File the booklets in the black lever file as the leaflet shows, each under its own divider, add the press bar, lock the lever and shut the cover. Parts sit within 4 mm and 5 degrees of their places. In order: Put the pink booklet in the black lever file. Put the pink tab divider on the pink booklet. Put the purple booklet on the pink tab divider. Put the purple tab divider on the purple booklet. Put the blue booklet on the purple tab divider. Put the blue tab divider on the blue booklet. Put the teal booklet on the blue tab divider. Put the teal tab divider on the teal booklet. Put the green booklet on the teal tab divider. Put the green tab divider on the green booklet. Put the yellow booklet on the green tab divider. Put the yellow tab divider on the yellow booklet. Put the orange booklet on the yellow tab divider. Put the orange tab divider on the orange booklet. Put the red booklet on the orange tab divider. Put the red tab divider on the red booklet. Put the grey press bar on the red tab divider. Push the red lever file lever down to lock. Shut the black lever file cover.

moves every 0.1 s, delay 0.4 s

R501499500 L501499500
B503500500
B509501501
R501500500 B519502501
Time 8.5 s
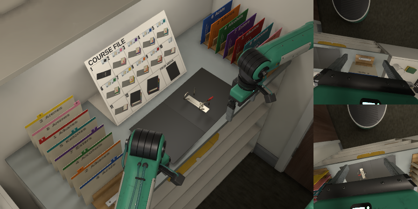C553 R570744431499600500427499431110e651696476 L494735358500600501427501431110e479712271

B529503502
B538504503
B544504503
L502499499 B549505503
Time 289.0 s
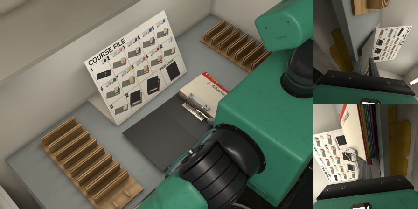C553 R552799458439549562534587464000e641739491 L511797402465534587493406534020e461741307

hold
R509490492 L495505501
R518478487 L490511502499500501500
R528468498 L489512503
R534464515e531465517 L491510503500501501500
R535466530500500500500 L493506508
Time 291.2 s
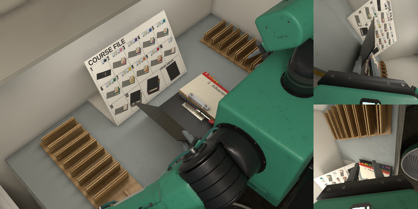C553 R601771514454583533558556440040e692661487 L526781434462531587551428548023e470752342

R500499498 L510494508496503507500
L509493507497503506500
L510493508497503506508
L512492511496504508500
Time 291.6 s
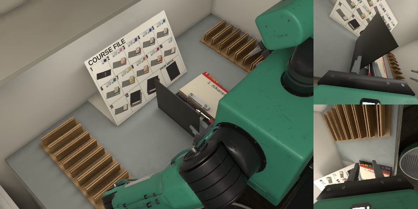C553 R601771514454583532558555440040e692661487 L536781443462536585569449552028e476754355

L517489516497506511511e509495528
L524487523497509516500e513492538
L530487529497510521510e518491544
L534491534499511524500e524490546
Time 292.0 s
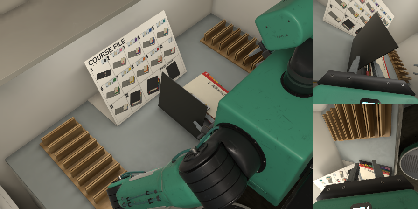C553 R601771514454583532558555440040e692661487 L540779447462537585575459551036e479753361

L536497535500511525508e528489544
L533508532500509525500e531491538
L530518527500508525505
L524522521499506522500
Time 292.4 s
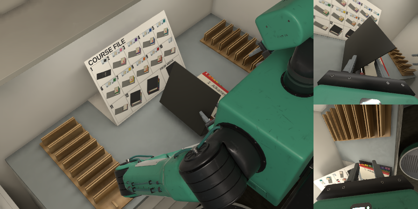C553 R601771514454583532558555440040e692661487 L551774458464531588589483542057e487750379

L518520516499505518500e526502510
L511517510499503514500e520508497
L507515506500502512500e517512490
L505514503500502510500e515513488
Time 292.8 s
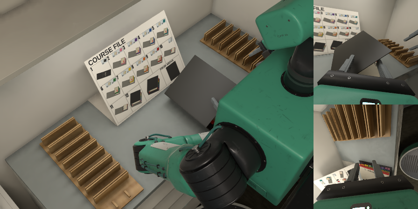C553 R601771514454583532558555440040e692661487 L565779471467518592594517531070e500747392

L505513501500502509508e513512488
L506507495e510512486
L505502492500500502500e506509489
L503499493e503504495
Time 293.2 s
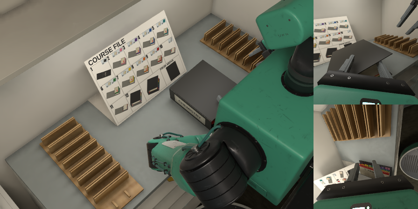C553 R601771514454583532558555440040e692661487 L569786476467512594589536527070e508751389

L501499497500500500500
hold
hold
hold
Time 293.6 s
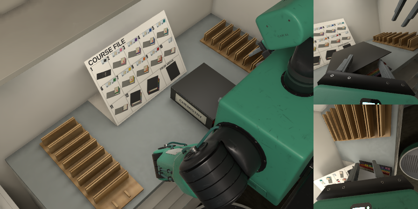C553 R601771514454583532558555440040e692661487 L571789475467510594587542526078e510755385

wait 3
R499498498 L499499497
hold
hold
R500499498
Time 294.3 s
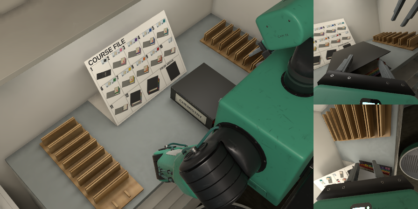C553 R601771514454583532558555440040e692661487 L572789475467511594587542526078e510755385

hold
L501499497
L503499486
L504498474
L502495467
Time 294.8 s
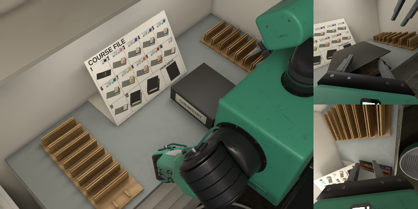C553 R601771514454583532558555440040e692661487 L571789474467511594587542526078e510755384

L499489467
L491477466
L484467465
L483468470e474495492
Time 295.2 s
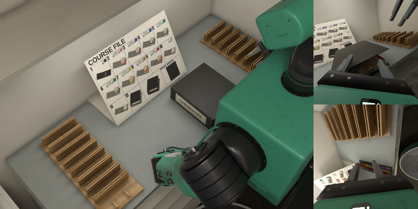C553 R601771514454583532558555440040e692661487 L572788466467511594587542525078e508757380

L487476477
L493486488
hold
hold
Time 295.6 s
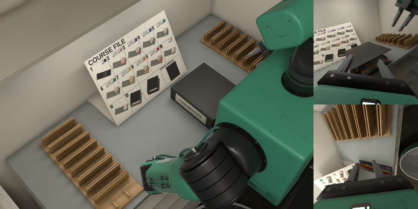C553 R600771514454583532558555440040e692661487 L567777452468511594587542525078e498757375

hold
hold
hold
hold
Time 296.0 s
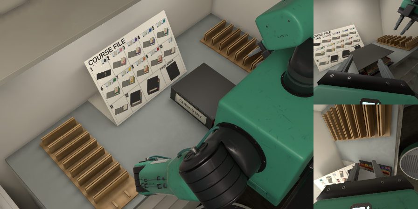C553 R601771514454583532558555440040e692661487 L566774449467511594587542525078e495756374

hold
hold
hold
hold
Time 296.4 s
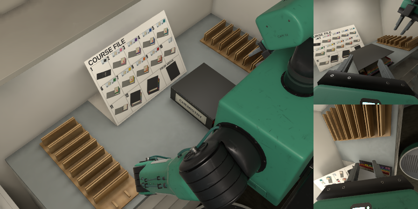C553 R601771514454583532558555440040e692661487 L566774449467510594587542526078e495756374

hold
hold
hold
hold
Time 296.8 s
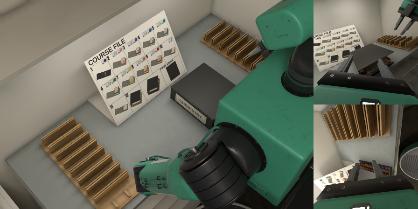C553 R601771514454583532558555440040e692661487 L566774449467510594587542526078e495756374

done
